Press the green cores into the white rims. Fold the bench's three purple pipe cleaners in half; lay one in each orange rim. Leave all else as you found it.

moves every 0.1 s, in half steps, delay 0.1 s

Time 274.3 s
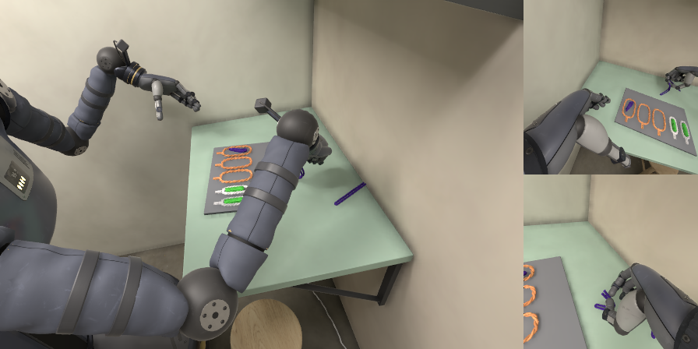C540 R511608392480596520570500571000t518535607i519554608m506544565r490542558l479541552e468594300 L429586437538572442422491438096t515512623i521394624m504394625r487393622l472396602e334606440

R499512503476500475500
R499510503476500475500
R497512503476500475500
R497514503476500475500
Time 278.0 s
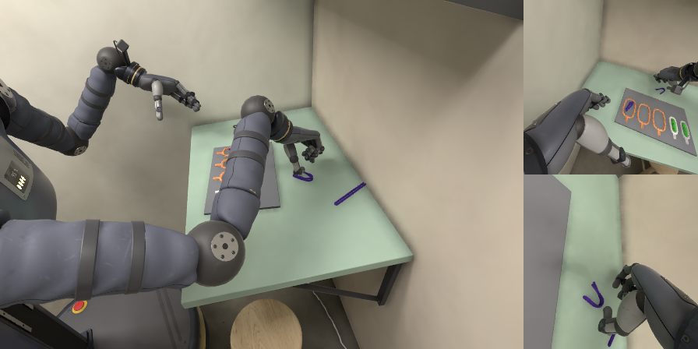C540 R518615392542585469553504585022t517521606i516574608m506543574r490540566l479539560e472586311 L429586437538572442422491438096t515512623i521394624m504394625r487393622l472396602e334605440

R503508484499482481500
R500510489501486485500
hold
hold
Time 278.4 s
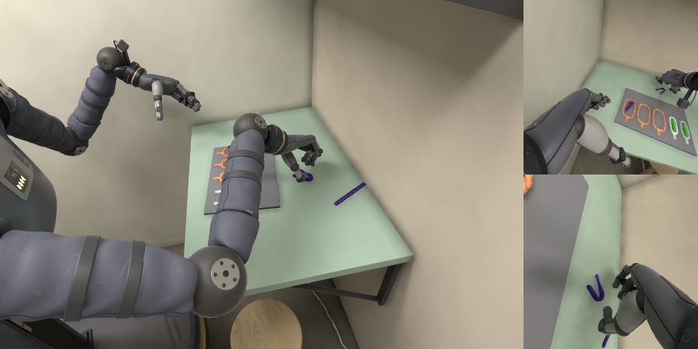C540 R519616391552581473546500589022t517521606i516574608m506543574r490540566l479539560e472588304 L429586437538572442422491438096t515512623i521394624m504394625r487393622l472396602e334605439

hold
hold
R499502498500508500500i500499500
R497506499500516500500
R496512500500522500500
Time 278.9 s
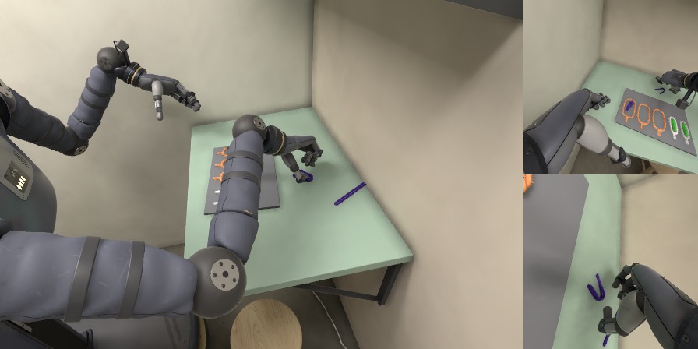C540 R519617390550581469553500585022t517521606i517573608m506543574r490540566l479539560e471589305 L429586437538572442422491438096t515512623i521394624m504394625r487393622l472396602e334605440

R496516500500524500500
R497520499500516500500
R498520501t500504500i500496500
R500516500500502500500t500505500i500495500
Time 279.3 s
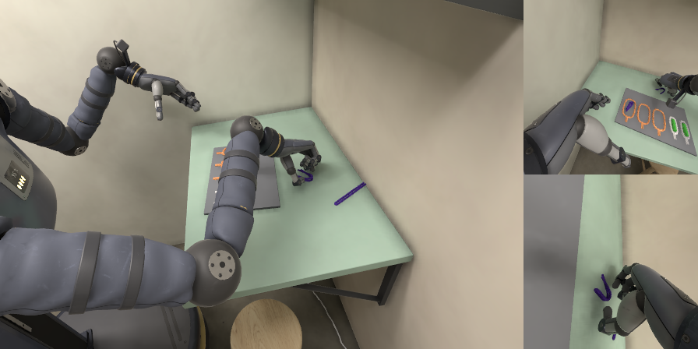C540 R518620390547581465560500580021t517521606i517572608m506543574r490540566l479539560e469590309 L429586437538572442422491438096t515512623i521394624m504394625r487393622l472396602e334605440

R500508500i500495500
Rt500503500i500495500
Ri500495500
Rt501502500i501495500
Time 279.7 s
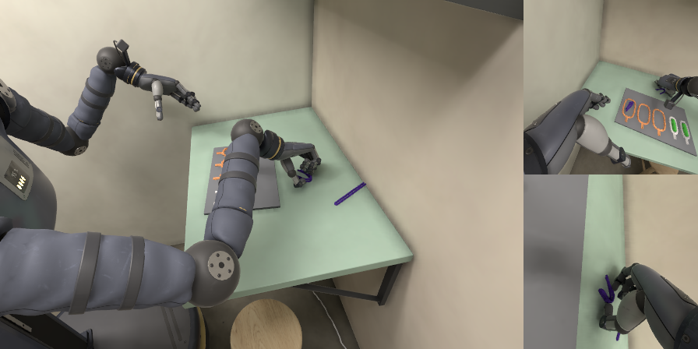C540 R518621390547581464561500579013t517526607i517565608m506543574r490540566l479539560e469591309 L429586437538572442422491438096t515512623i521394624m504394625r487393622l472396602e334605440

Rt501503500i501495500
Rt501504500i501495500
Rt500504500i500495500
Rt500504500i501494500
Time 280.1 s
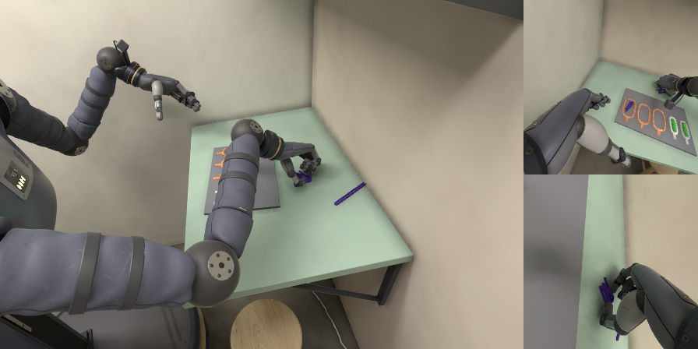C540 R518621390547581464561500579007t518529607i518560608m506543574r490540566l479539560e469591309 L429586437538572442422491438096t515512623i521394624m504394625r487393622l472396602e334605440

Rt500504499i501494499
R500502500t500505499i501494499
Ri500494499
Rt500505499i500499499
Rt500501499i500497499
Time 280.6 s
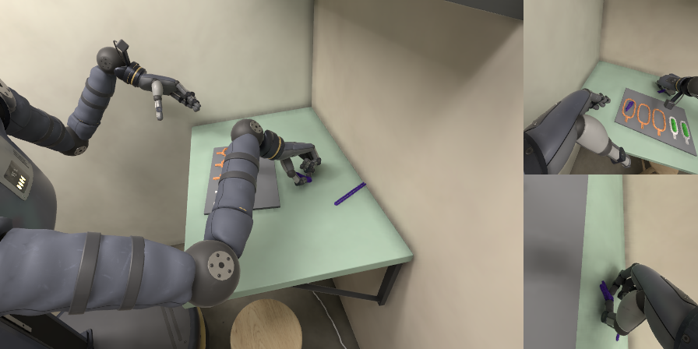C540 R518621390547581465561500579002t517533607i518557609m507543574r490540566l479539560e469591309 L429586437538572442422491438096t515512623i521394624m504394625r487393622l472396602e334605439

R499500498m500500499r500500499l500501499
R500488500t500501499m500500498r500500498l500501498
R498472501500496500500i501497498e511486500
R482454509499486498500r500500498e515482494
R461448516499478496500t500502499m500500499
